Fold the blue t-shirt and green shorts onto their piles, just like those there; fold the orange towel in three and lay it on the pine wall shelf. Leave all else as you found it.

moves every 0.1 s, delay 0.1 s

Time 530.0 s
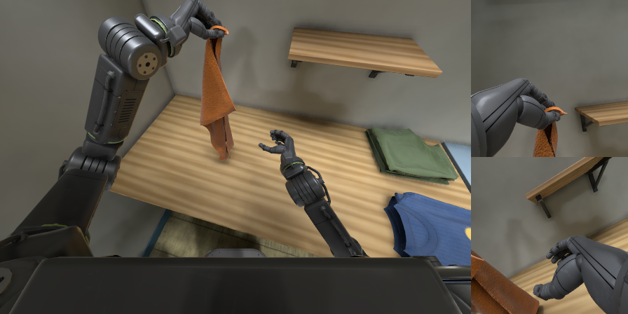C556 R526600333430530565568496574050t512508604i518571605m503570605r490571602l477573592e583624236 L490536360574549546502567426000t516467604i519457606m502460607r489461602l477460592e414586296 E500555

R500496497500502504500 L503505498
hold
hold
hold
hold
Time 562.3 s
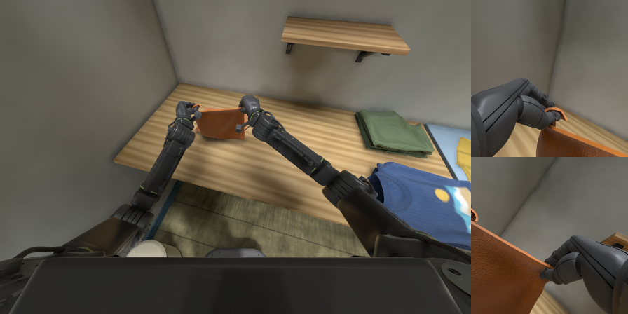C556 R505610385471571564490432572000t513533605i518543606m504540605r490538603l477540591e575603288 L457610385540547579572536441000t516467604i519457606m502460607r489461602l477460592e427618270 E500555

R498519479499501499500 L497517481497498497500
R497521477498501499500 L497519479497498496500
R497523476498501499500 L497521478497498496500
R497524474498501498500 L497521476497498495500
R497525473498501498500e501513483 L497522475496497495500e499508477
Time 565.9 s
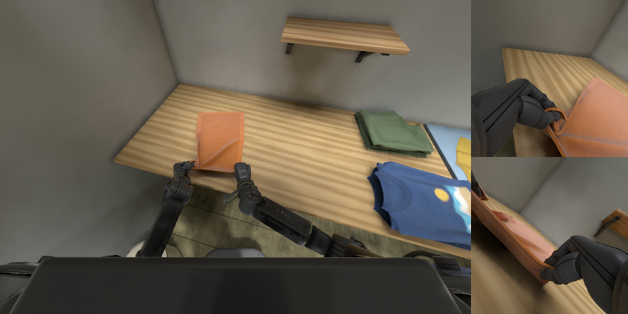C556 R501654337487583554492444583000t513533605i518543606m504540606r490538603l477540591e573625253 L450649341541556572590485459000t516467604i519457606m502460606r489461602l477460592e433628227 E500555

L497496497491493486500e494499510
L497496496490492485500e493499511
L497496496490491485500e496500511
L497496496490491485500
L497496496490491486500
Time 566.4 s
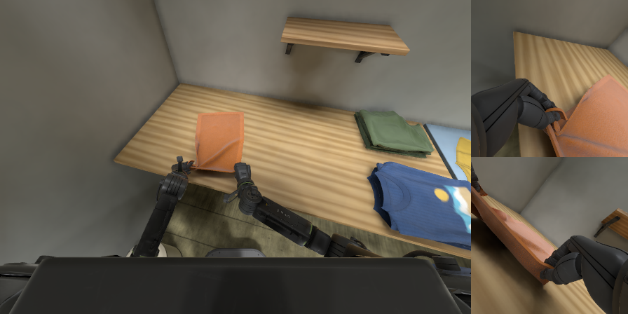C556 R501655337487583554492444583000t513533605i518543606m504540605r490538603l477540591e573625253 L449648340545556569589463472000t516467604i519457606m502460606r489461602l477460592e431628231 E500555

L497496497491492486500
L498496497492493488500e498500510
L497497497493494489500e489498510
hold
hold
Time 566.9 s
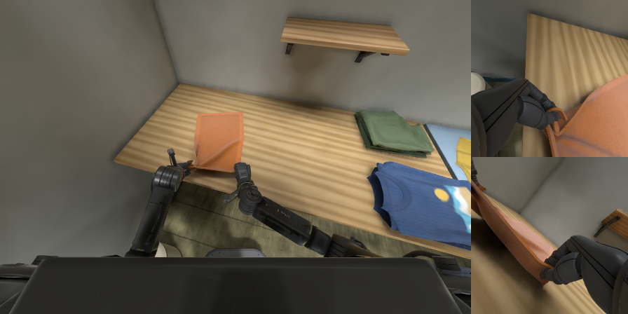C556 R501655337486583554492444583000t513533605i518543606m504540605r490538603l477540591e572625253 L448647339548556568582444488000t516467604i519457606m502460606r489461603l477460592e431628234 E500555

hold
R501500499
hold
L500499499
Lt501474487i497515493m502507495r500499500l499498500
L499500499t499490495i499501499m501495499r499490501l498491501
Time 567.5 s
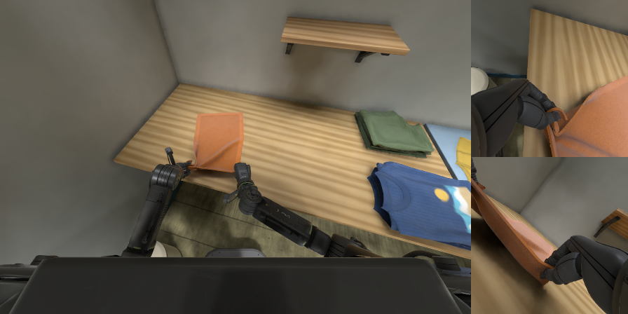C556 R501655337487583554492444583000t513533605i518543606m504540605r490538603l477540591e573625253 L448647338548556567581442490000t516467604i519457606m502460606r489461603l477460592e430628235 E500555

L498500499t497509500i500487500m500486500r500481501l498482501
L498501499t496516500i498483500m500483499r500480500l500481500
L498501500t497518501i498483499m501485499
L498501500t499511500i499490499m501489499r501493499l501493499
L497501500t500504500i500497499m500495500l501496499
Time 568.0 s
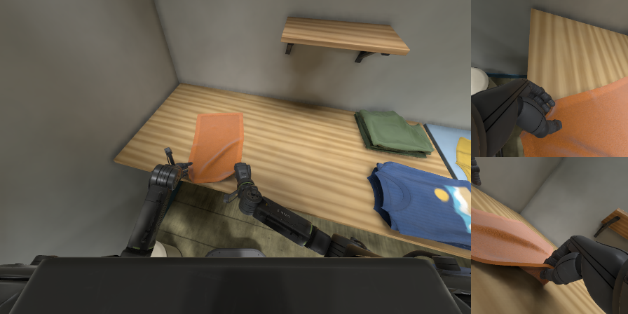C556 R501655337487583554492444583000t513533605i518543606m504540606r490538603l477540591e573625253 L447647339549556567581442490029t512482604i518439606m503441605r489439603l476440592e430628235 E500555

L497501499r501499499
L497502499l501498500
Lt500499500
L498501500
L498501500
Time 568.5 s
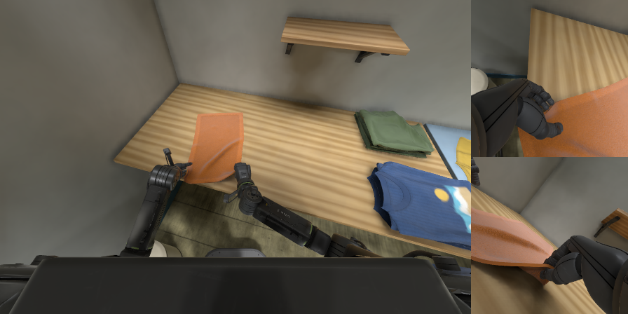C556 R501655337487583554492444583000t513533605i518543606m504540606r490538603l477540591e573625253 L446648339549556567581441490033t512483604i518438605m503438605r490438602l477436592e429628235 E500555

hold
hold
hold
L496497499500502503500t500503500i500497500m500497500r500497500l500497500
L491494499501505506500t500505500i500495500m500495500r500495500l500495500
L487491499501508508500
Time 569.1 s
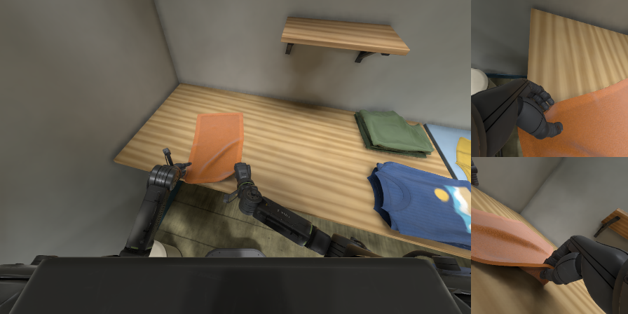C556 R501655337487583554492444583000t513533605i518543606m504540606r490538603l477540591e573625253 L445648339549556567581442490033t512483604i518437605m503438605r490437602l477435592e428628235 E500555

L485490499501510510500e475492501
L484490499502510511500e474491501
L484490499502511512500
L485491499502511512500
L486490499502512512500
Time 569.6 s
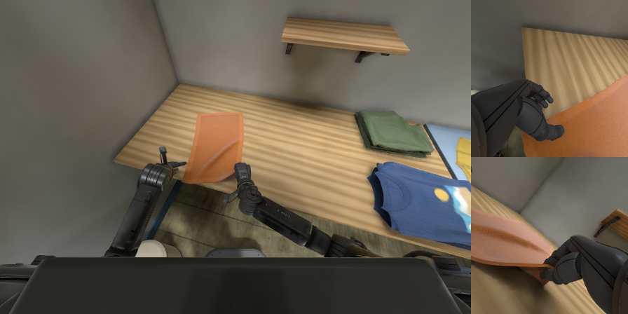C556 R501655337487583554492444583000t513533605i518543606m504540606r490538603l477540591e573625253 L439645339549562562586454478042t512488604i518433605m503433605r490433602l477431592e419625235 E500555

L488491498502513513500
L491492498502513514500
L494495497503514514500
L497496496504515514500
L499497496505516513500
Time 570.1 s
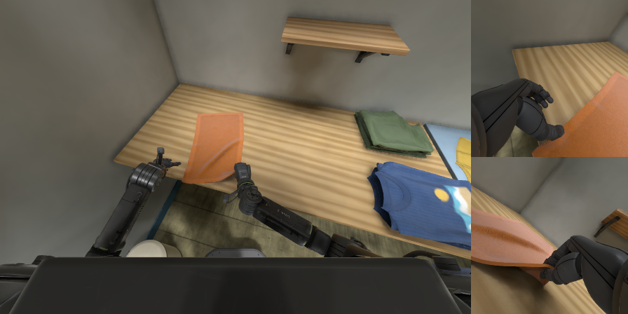C556 R501655337487583554492444583000t513533605i518543606m504540606r490538603l477540591e573625253 L434642338547570555588472461042t512488604i518433605m503433605r490433602l477431592e410620234 E500555

L500497496506516513500
L501497496507517513500e479485493
L501498496507517513500e479484494
L502498496507517513500
L502498496507517513500
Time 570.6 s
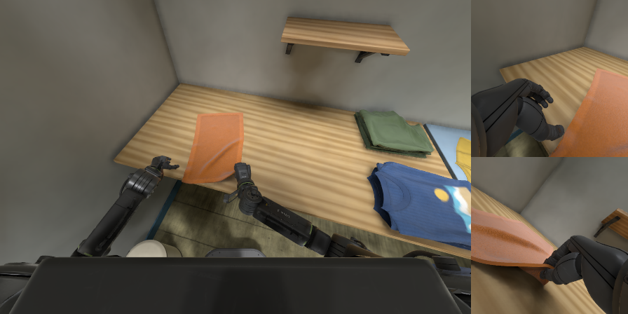C556 R501655337487583554492444583000t513533605i518543606m504540606r490538603l477540591e573625253 L434641337545574550579493439042t512488604i518433605m503433605r490433602l477431592e402615231 E500555

L502498495507518513500
L502498495507518513500
L503498496507518513500
L503498496507518514500
L504498496507518514500
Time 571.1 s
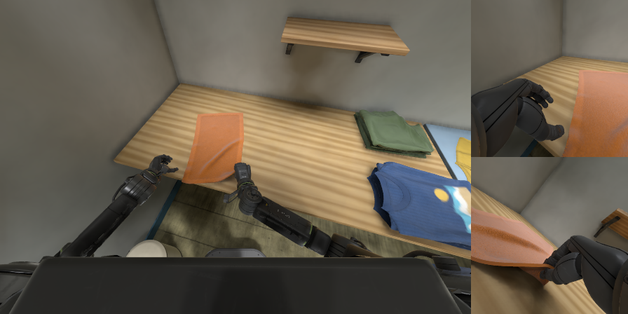C556 R501655337487583554492444583000t513533605i518543606m504540606r490538603l477540591e573625253 L434641335543577546563511423042t512488604i518433605m503433605r490433602l477431592e394609230 E500555

L504498495507518513500
L503499495507517513500
L503499494507517513500
L504500494505516513500
L505500494503515514500
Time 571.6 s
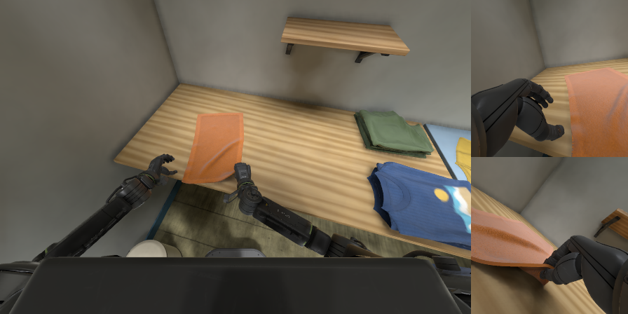C556 R501655337487583554492444583000t513533605i518543606m504540606r490538603l477540591e573625253 L435641333538581544534531412042t512488604i518433605m503433605r490433602l477431592e388602229 E500555

L505501494502514514500
L506503494501514514500
L506504493501514514500e488484512
L507505493501513514500e490486512
L507506492501512513500
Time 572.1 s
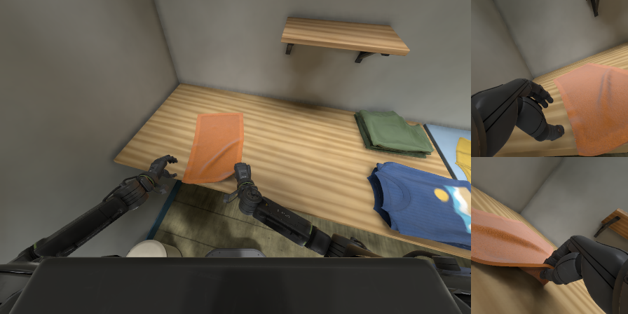C556 R501655337487583554492444583000t513533605i518543606m504540606r490538603l477540591e573625253 L437642331530587539508539408042t512488604i518433605m503433605r490433602l477431592e383596233 E500555

L508506492500512512500
L507507492500511512500
L507506493500511511500
L507506493501510510500
L506505494501509509500
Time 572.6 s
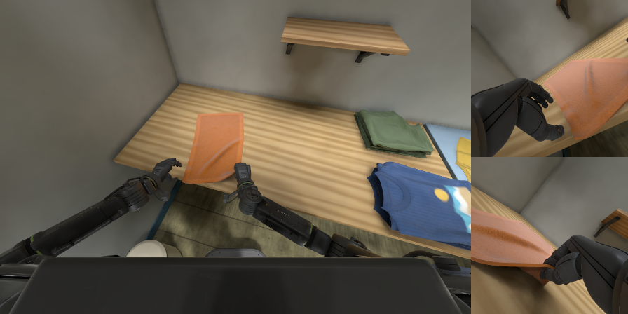C556 R501655337487583554492444583000t513533605i518543606m504540606r490538603l477540591e573625253 L440645328520591536485539409042t512488604i518433605m503433605r490433602l477431592e381592236 E500555

L505504495
L503501497500503503500
hold
hold
hold
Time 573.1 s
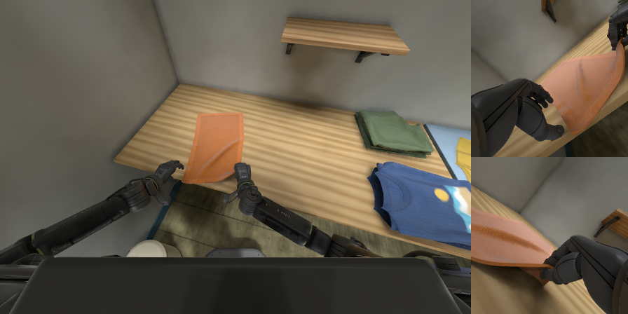C556 R501655337487583554492444583000t513533605i518543606m504540606r490538603l477540591e573625253 L441647327515592535475538411042t512488604i518433605m503433605r490433602l477431592e380591238 E500555

L503502499500499501500t500506500i500495500m500495500r500495500l500495500
L506504499500498501500t500511500i500489500m500489500r500489500l501493499
L509506499501497502500t500512500i500488500m500488500r500488500l501492499
L511507499501496502500
L511509500501496502500l500497499
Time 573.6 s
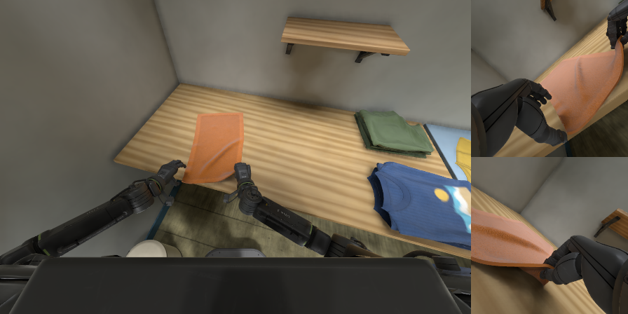C556 R501655337487583554492444583000t513533605i518543606m504540606r490538603l477540591e573625253 L443648327513593535476538410063t512498604i518422605m503422606r490422602l477423591e382593238 E500555

L510511500501495502500l499497499
L508512501500496502500
L506513501500496502500
L504513502
L503513503
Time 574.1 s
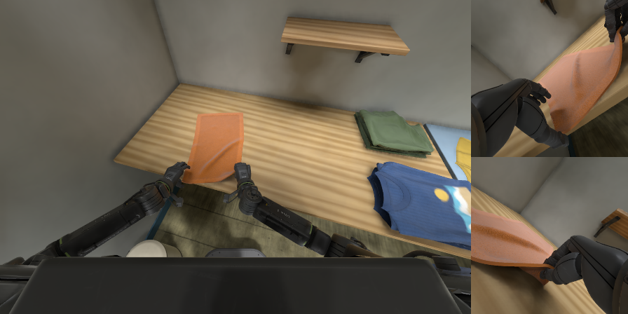C556 R501655337487583554492444583000t513533605i518543606m504540606r490538603l477540591e573625253 L446653327509593536481537409068t512501604i518420605m503420605r490420602l476419589e387601237 E500555

L502513503
L502511504
L502509505
L502506505501500501500
L502504504
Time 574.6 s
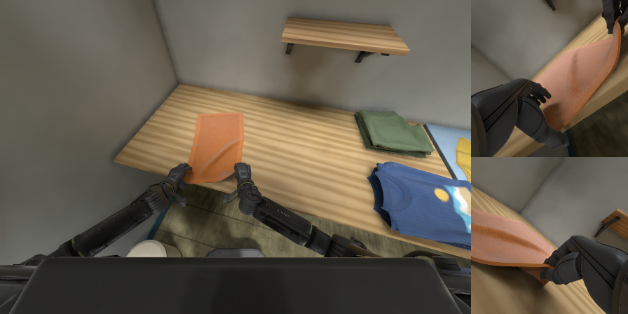C556 R501655337487583554492444583000t513533605i518543606m504540606r490538603l477540591e573625253 L446658329508593536481537409068t512501604i518420605m503420605r490420602l476419589e391605237 E500555

hold
L500500500500500500500
hold
hold
hold
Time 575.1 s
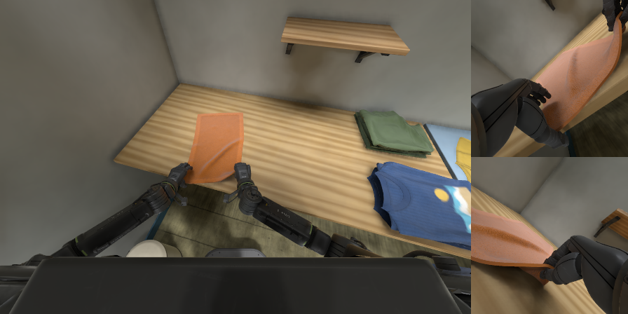C556 R501655337487583554492444583000t513533605i518543606m504540606r490538603l477540591e573625253 L446659330508593537481538409068t512501604i518420605m503420605r490420602l476419589e392606238 E500555

Lt500494500i500506500m500505500r500505500l500504502
hold
Lt500494500i500506500m500505500r500505500l501504502
Lt500494500i500506500m500505500r500505500l501504501
Lt500495500i500506500m500505500r500505500l500505501
Lt500495500i500506500m500505500r500505500l500504500
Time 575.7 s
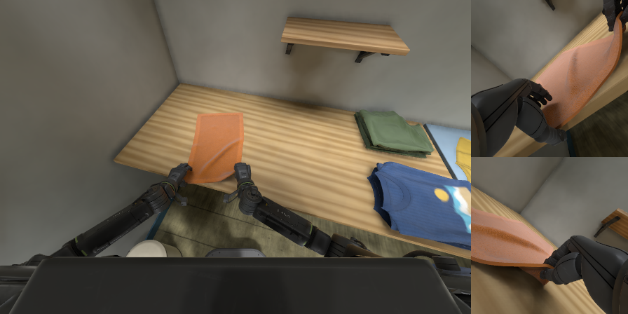C556 R501655337487583554492444583000t513533605i518543606m504540606r490538603l477540591e573625253 L446659330508593537481538409054t512494604i518428605m503426605r490426602l477425592e392606238 E500555

Lt500495500i500505500m500505500r500505500l499501499
Lt500495500i500505500m500505500r500505500l499499499
Lt500496500i500505500m500505500r500505500l499498498
Lt500496500i500505500m500505500r500505500
Lt500496500i500504500m500506500r500505500
